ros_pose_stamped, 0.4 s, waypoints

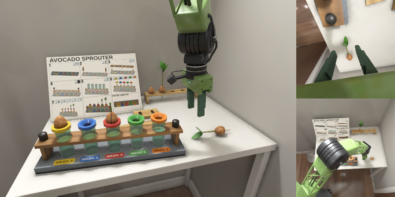R 811 -187 122, 7 -7 -99, 74 67 0, 54. Base. Camera 261 -266 402, 83 40 -40, 43 -90 -1
pose: {position: {x: 0.8108, y: -0.1867, z: 0.1216}, orientation: {x: 0.403, y: 0.914, z: -0.020, w: 0.046}}
gripper: {position: 0.0537}
base: {forward: 0.0000, left: 0.0000, turn_left: 0.000}

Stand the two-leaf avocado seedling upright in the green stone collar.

pose: {position: {x: 0.8742, y: -0.2627, z: 0.0721}, orientation: {x: 0.405, y: 0.913, z: -0.014, w: 0.035}}
base: {forward: 0.0001, left: -0.0001, turn_left: 0.000}
